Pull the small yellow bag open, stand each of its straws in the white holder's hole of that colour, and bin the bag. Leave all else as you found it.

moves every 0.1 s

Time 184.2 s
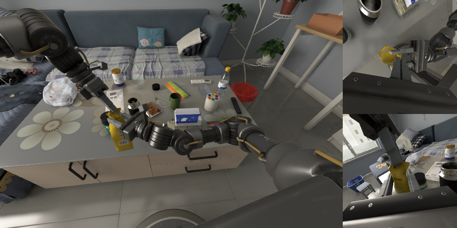C545 R445598343411503546546511588034e568606332 L448590343546588487569455443002e393523292

R499453500502499502504 L500459502
R499449501 L500456502502500501500
R499446501 L500452502
R499442501 L500449503
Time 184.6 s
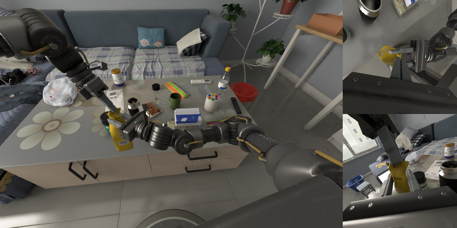C545 R445598342411505546546512588035e568606332 L448589342546588486569455443002e394522292

R499439501 L500447503
R499436501 L500444503
R499434501 L500443503
hold
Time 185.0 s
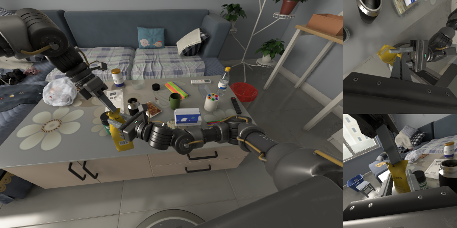C545 R445598342411506546546512588036e568605332 L448589342546587485569454444002e394522292

hold
hold
R498432501
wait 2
R501499500500500500500 L501499500500500500500e500500500
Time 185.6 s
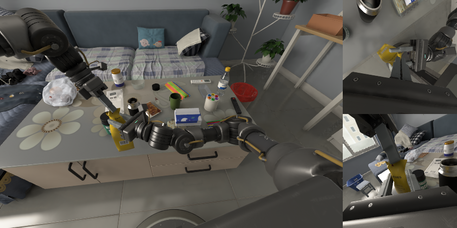C545 R445599342412508546547513587036e568605332 L448589342546587484569453444002e394521292

hold
hold
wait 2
L501499500501500500512
hold
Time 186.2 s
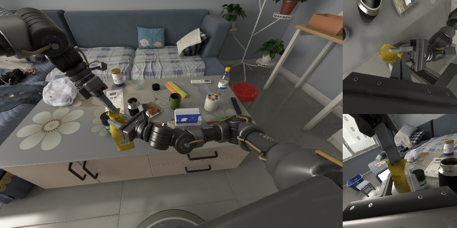C545 R445599342412508546547513587037e568605333 L448589342546587484569453444003e395521292

hold
L501499499500500500500
L501500499
hold
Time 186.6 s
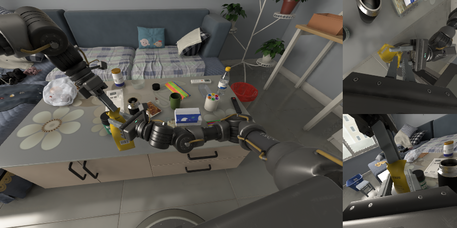C545 R445598343412508546547513587038e568604333 L448589342547587485569453444014e394521292

hold
hold
hold
R499501498
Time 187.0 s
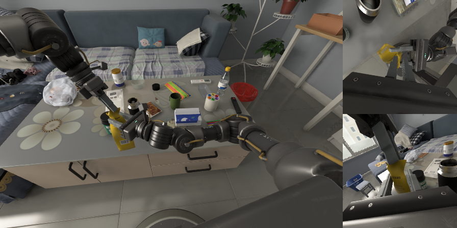C545 R445599343412507546547513587038e568604333 L448589342546587484569453444014e394522293

L500500499
hold
hold
hold
hold
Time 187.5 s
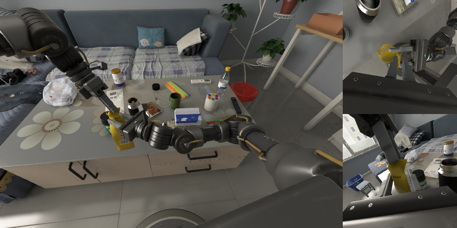C545 R445599342412507546547513587038e568605333 L448589342546587484569453444014e394522292

R500499500 L499498500
L498497501
L498495501
R501500500 L498493501
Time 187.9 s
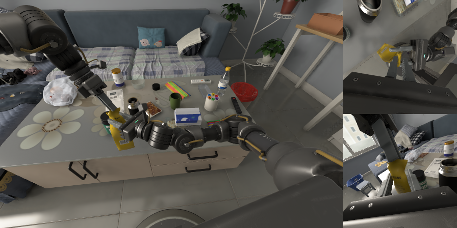C545 R445598342412507546547513587038e568605333 L448588342546587484569453444014e394521292

L497491501
L495491502
L495491502
L495491502
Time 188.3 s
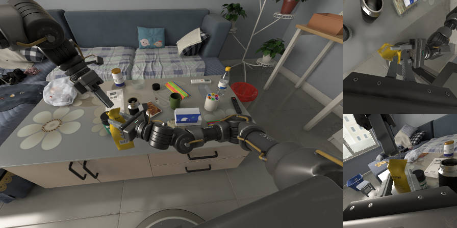C545 R445599342412507546547513587038e568605333 L446584343546587484569453444014e395518292

L496493501501501499500e499491495
L497496500502502497500e495494494
L497499500503504496500
L497499501504505495500
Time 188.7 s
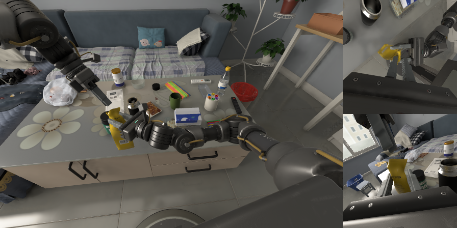C545 R445598342412507546547513587038e568604333 L445582343549586485564453440014e394516290

L497499501505505494500
L496499501505505494500
L496500500505505494500
L496500501504505494500
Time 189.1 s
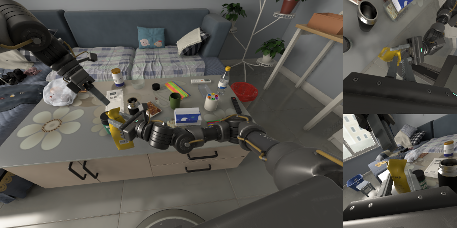C545 R445598342412507546547513587038e567604333 L443582344555582487556452432014e389518288

R499500500 L495501501504505494500
R498500500 L494501501504505494500
L496500500505505494500
L497499500505505494500
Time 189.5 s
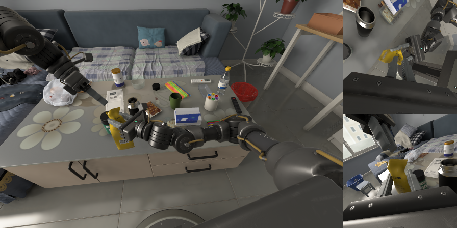C545 R445598342412507546547513587038e568604333 L442582344561578488547452425014e386520287

L499500501505505494500
L498501501504505494500
R500500500 L498501501504506494500
L498501500504505494500
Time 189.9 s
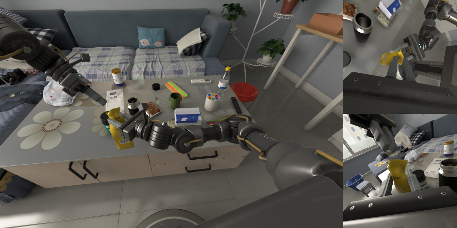C545 R445598342412507546547513587038e568604333 L441582345566574488537454419014e384522286

L498500501505505494500
L498500500505505494500
L497501501504505494500
L498502501504505494500
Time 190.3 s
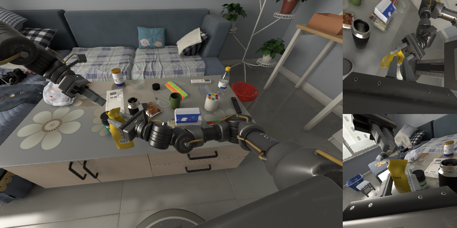C545 R445598342412507546547513587038e568604333 L440583345572569487527456414014e382525285

L499502500504505494500
L498502500505505494500
L498502500505505494500
L498502501504505495500
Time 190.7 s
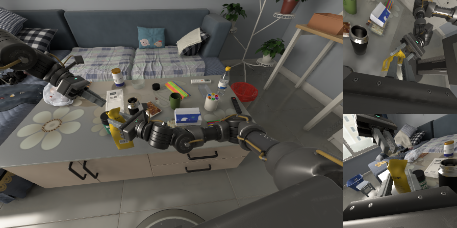C545 R445598342412507546547513587038e568604333 L440584345576563487517460410014e380528285

L498502501504505495500
L498502501505506494500
L498503500505505494500
L499503500504505494500
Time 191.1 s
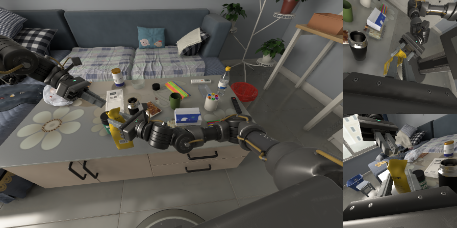C545 R445598342412507546547513587038e568604333 L439585345580558485507465406014e379530285

L498503500504505494500
L499503501504505494500
L498503501504505494500
L499503500504505494500
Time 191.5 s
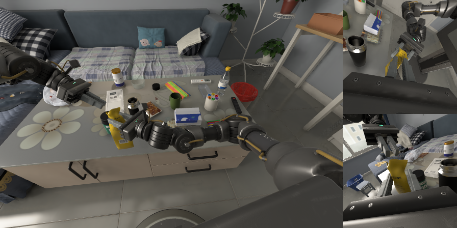C545 R445598342412507546547513587038e568604333 L438586345583552482497471404014e380533286

L499503500505505494500
L499504500505505494500
L498505500505505494500
L499505500504505495500
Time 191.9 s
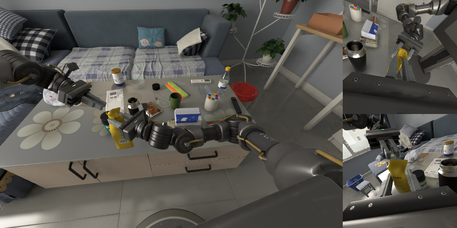C545 R445598343412507546547513587038e568604333 L438587345586547479488478403014e380536287

L499504501504505495500
L500504501504505494500
L500504500504506494500
L499505500504506494500
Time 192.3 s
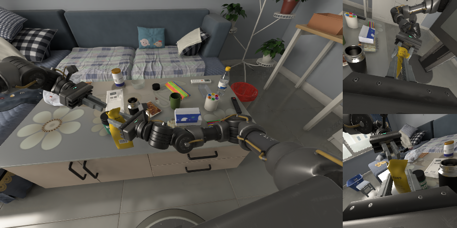C545 R445598343412507546547513587038e568604333 L437589346588541475479485403014e381539289

L499505500505505494500
L499505500505505494500
L499505500504505494500
L500505500504505495500
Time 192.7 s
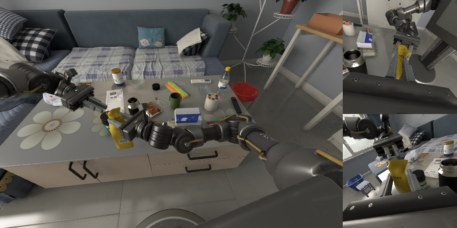C545 R445598343412507546547513587038e568604333 L437591346589535471471493404014e383543291

L500505500504504495500
L500504500503504496500
L500503501502503496500
L500503501502502497500
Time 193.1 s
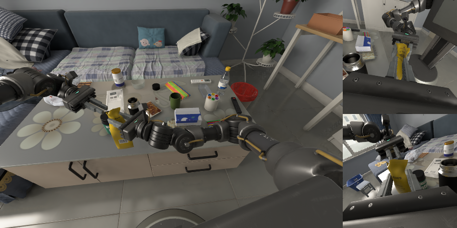C545 R445598343412507546547513587038e568604333 L437593346589531468466499406014e385547293

hold
hold
hold
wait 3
L501499498
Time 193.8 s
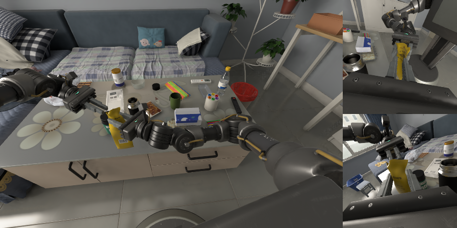C545 R445598342412507546547513587038e568604333 L437593346589531468466500406014e385547293

L501498497
L501497496
L501496494
L502495492
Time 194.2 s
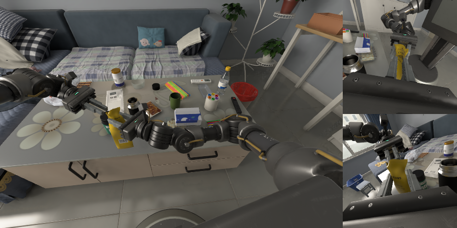C545 R445598342412507546547513587038e568604333 L438592344589531468466500406014e383546291

L502494491
L502494491
L501493490
L500493491
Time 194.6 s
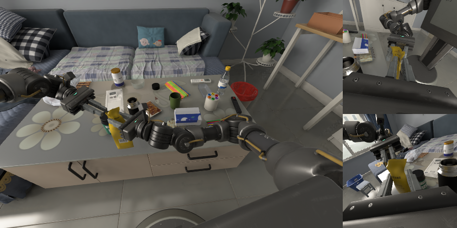C546 R445598342412507546547513587038e568604332 L439591340589531467466500406014e380545288

R499499498 L500493491
L499493492
L499494493
hold
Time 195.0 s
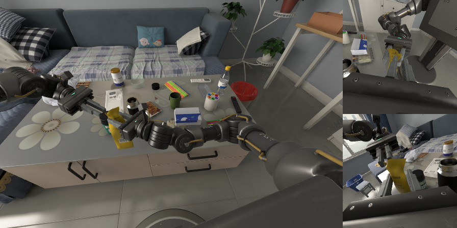C546 R445599342412508546547513587038e567604332 L438588338589531468466500406014e377543286

hold
hold
R500499498
R501499499 L502501499
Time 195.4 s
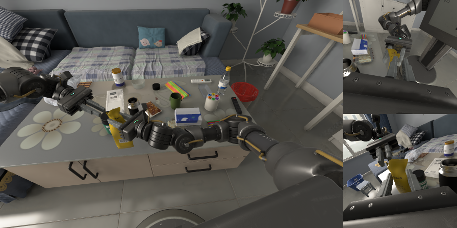C545 R445598342412507546547513587038e567604333 L438589338589531468466500406014e377543286

hold
hold
R501499500 L501500500
hold
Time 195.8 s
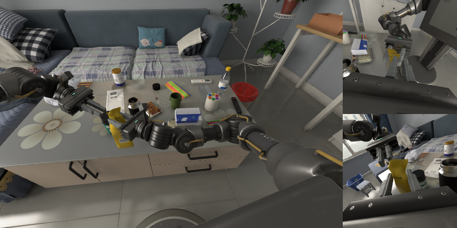C545 R445598342412507546547513587038e568604333 L439589339589531468466500406014e378543287

L502500501
hold
R500500500
R499500500 L499500499
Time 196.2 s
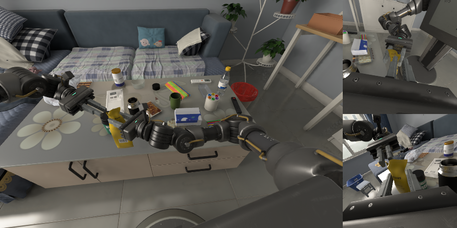C545 R445598343412507546547513587038e568604333 L439589339589531468466500406014e378544287

hold
hold
R500500499500500500471 L499500501
L499500503
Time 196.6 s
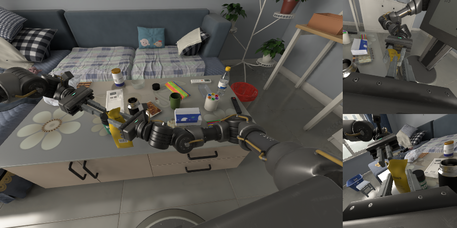C545 R445598342412507546547513587036e568604333 L439589339589531468466500406014e378544287

L499501505
R500500500 L498502507
L497504510
L496505513
L494507517
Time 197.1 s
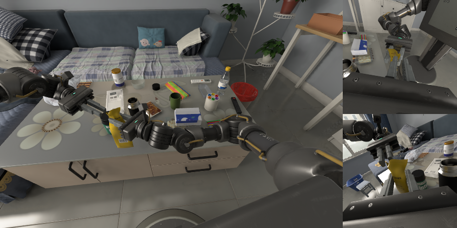C545 R445598342412507546547513587030e568605333 L439589339589531467465500406014e378544287

L493508520
L492509522
L492510524
hold
L500500500500500500500
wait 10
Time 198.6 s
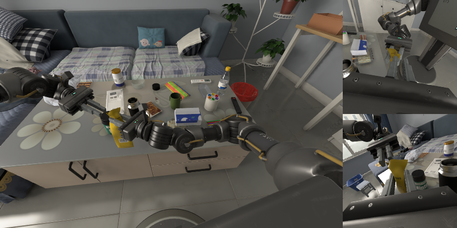C545 R445598342412507546547513587024e568605333 L439589339589530467465500406014e378544287

hold
hold
hold
hold
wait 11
